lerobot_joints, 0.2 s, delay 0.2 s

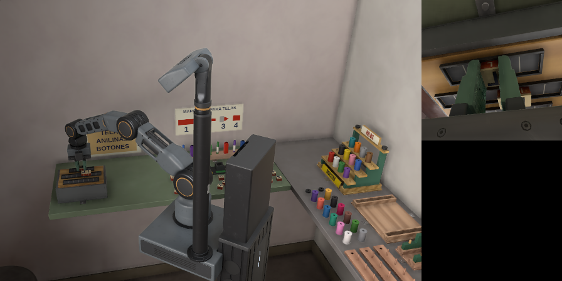R joints 4 55 59 0 66 45, 656 -41 99, 0 1 -100, -76 -65 0, 18. Torso joints 526. Base. Camera -564 1139 1095, 39 -79 -47, -89 -45 3
{"j1.pos": 4.1, "j2.pos": 54.7, "j3.pos": 59.4, "j4.pos": 0.4, "j5.pos": 66.0, "j6.pos": 44.9, "grip.pos": 19, "t1.pos": 526.1, "forward.pos": 0.0, "left.pos": 0.0, "turn_left.pos": 0.0}

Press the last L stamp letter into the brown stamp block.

{"j1.pos": 4.1, "j2.pos": 55.4, "j3.pos": 58.8, "j4.pos": 0.4, "j5.pos": 66.5, "j6.pos": 44.9, "grip.pos": 35, "t1.pos": 526.4, "forward.pos": 0.0, "left.pos": 0.0, "turn_left.pos": 0.0}
